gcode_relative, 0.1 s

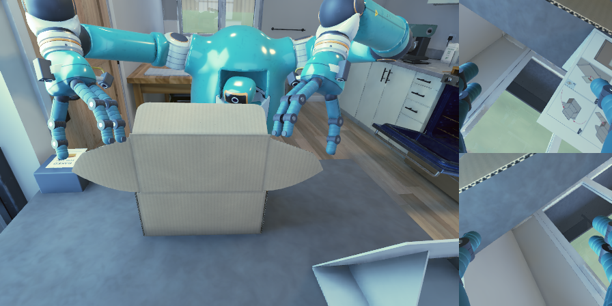R 606 -336 297, 48 22 -85, 33 85 41, 116, tips 0 -67 146, 12 66 146, -12 65 147. L 616 45 308, 49 -26 -83, -28 86 -43, 117, tips 0 68 145, 12 -66 147, -12 -66 147. Base. Camera 988 -137 498, -86 10 -50, 9 100 4

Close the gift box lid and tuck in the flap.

T1 G91 G1 X2.9 Y-5.6 Z-9.1 A3.1 B-2.5 C-5.1 S115.7
T2 G91 G1 X3.1 Y5.2 Z-9.0 A-3.5 B-2.0 C5.1 S116.9
